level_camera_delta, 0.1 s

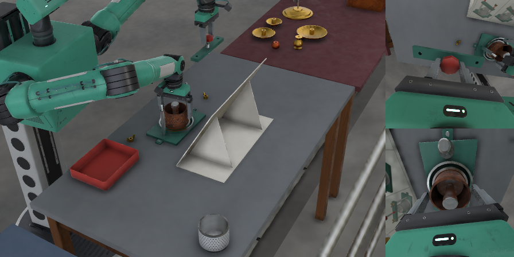R -118 1144 1671, 0 100 -1, -91 0 41, 110. L 15 955 1908, 0 100 0, -52 -1 -85, 47. Camera 1212, -3 59 81, 100 5 0

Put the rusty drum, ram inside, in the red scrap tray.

R500501499500500500500 L500497500500500500490
